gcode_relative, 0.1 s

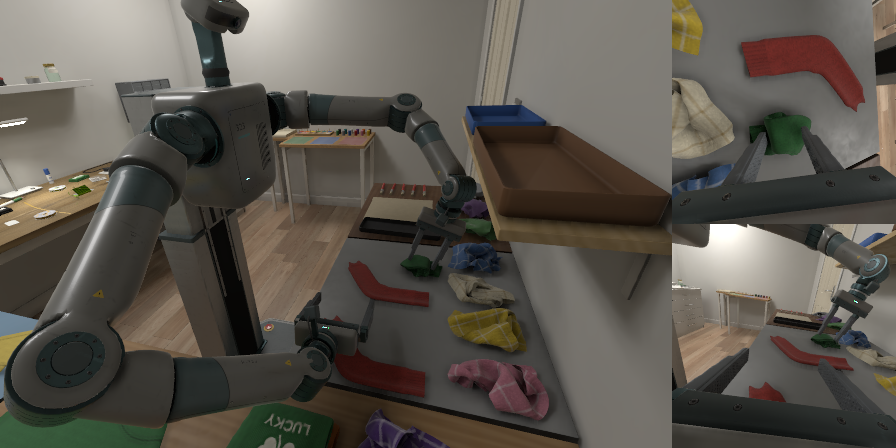R 410 -172 832, 0 98 -21, 100 0 0, 127. L 590 101 802, -30 3 -95, -95 7 30, 64. Camera 591 -768 1377, -27 85 -46, 96 28 -5

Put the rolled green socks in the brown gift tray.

T2 G91 G1 X-2.1 Y0.3 Z5.3 A-0.3 B-2.6 C0.0 S68.5
